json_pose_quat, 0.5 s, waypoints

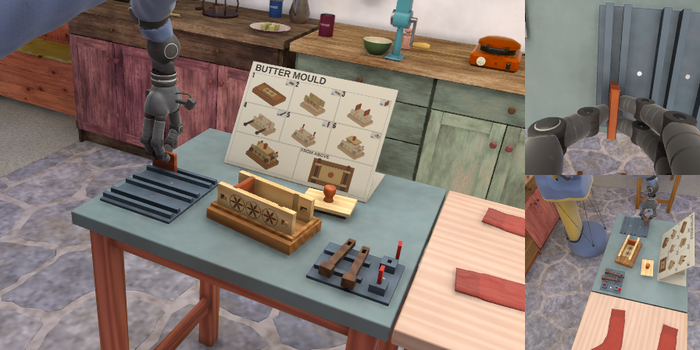R 703 -402 65, -1 0 -100, -99 13 1, 7, tips 0 -14 176, 15 15 177, -15 15 178. Base. Camera -415 -999 652, 85 26 -45, 32 -95 7
{"arm": {"position": [0.703, -0.402, 0.065], "rotation": [0.003, 0.660, -0.752, -0.002], "gripper": 0.007, "thumb": [0.000, -0.014, 0.176], "index": [0.015, 0.015, 0.177], "middle": [-0.015, 0.015, 0.178]}, "base": [0.000, 0.000, 0.000]}

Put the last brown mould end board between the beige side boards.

{"arm": {"position": [0.703, -0.403, 0.087], "rotation": [0.003, 0.651, -0.759, -0.003], "gripper": 0.000, "thumb": [0.000, -0.001, 0.170], "index": [0.015, 0.004, 0.173], "middle": [-0.015, 0.003, 0.173]}}
